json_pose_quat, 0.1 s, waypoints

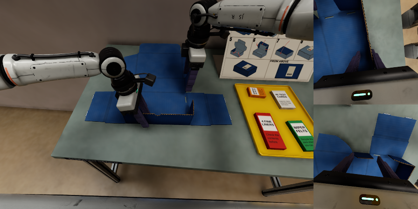R 590 -115 67, 2 0 -100, -100 0 -2, 92. L 423 51 18, -6 -28 -96, -100 5 4, 43. Base. Head 2 54. Camera 140 2 497, 59 2 -81, 3 -100 0
{"right": {"position": [0.590, -0.115, 0.067], "rotation": [0.007, -0.707, 0.707, -0.007], "gripper": 0.092}, "left": {"position": [0.423, 0.051, 0.018], "rotation": [0.117, 0.684, -0.715, 0.082], "gripper": 0.043}, "base": [0.000, 0.000, 0.000], "head": [0.028, 0.940]}

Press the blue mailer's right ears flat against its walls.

{"right": {"position": [0.580, -0.115, 0.071], "rotation": [0.000, -0.707, 0.707, 0.001], "gripper": 0.090}, "left": {"position": [0.424, 0.051, 0.003], "rotation": [0.127, 0.683, -0.715, 0.073], "gripper": 0.044}, "base": [-0.001, 0.000, 0.000], "head": [0.029, 0.937]}
